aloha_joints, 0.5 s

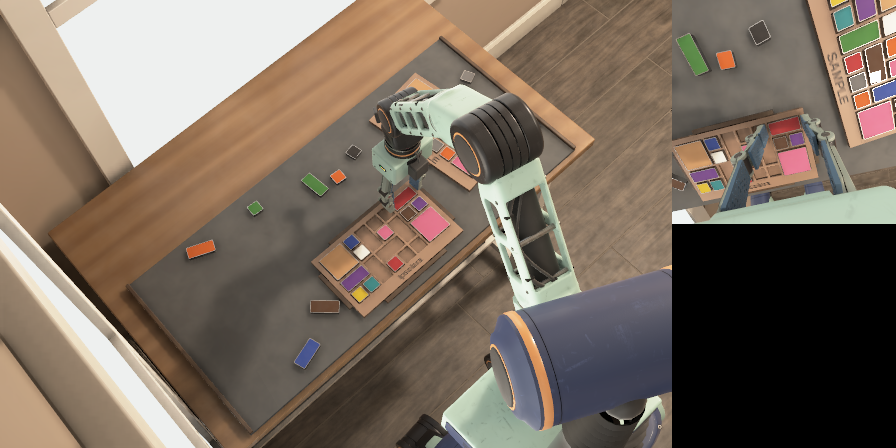R joints 11 31 -2 112 2 37 -15, 470 -100 49, 0 0 -100, 0 -100 0, 59. Torso joints 323. Base. Camera -90 438 1547, 36 -24 -90, -66 -75 -7
[0.191, 0.543, -0.039, 1.959, 0.035, 0.641, -0.257, 0.43, 0.323, 0.000, 0.000, 0.000]

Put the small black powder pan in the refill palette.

[0.182, 0.708, -0.009, 1.594, 0.009, 0.840, -0.315, 0.23, 0.323, 0.000, 0.000, 0.000]
